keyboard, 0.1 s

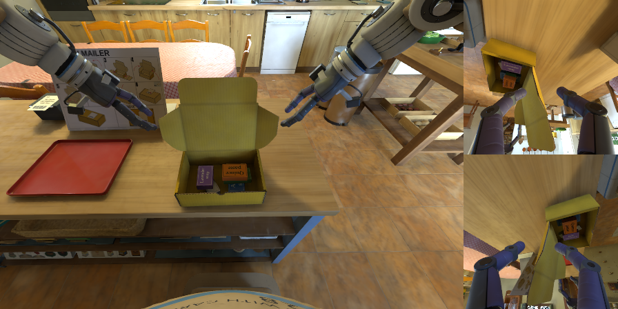R 149 276 387, -51 84 16, -35 -3 -94, 50, tips 0 -35 146, 0 31 146. L -215 277 372, 49 85 22, -44 2 90, 50, tips 0 35 146, 0 -32 147. Base. Head 0 48. Camera 483, 0 75 67, 100 0 0

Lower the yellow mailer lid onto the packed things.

R> f6 w12 i2 q7 j1 z11 L> a2 f5 w12 i2 e7 l1 z10
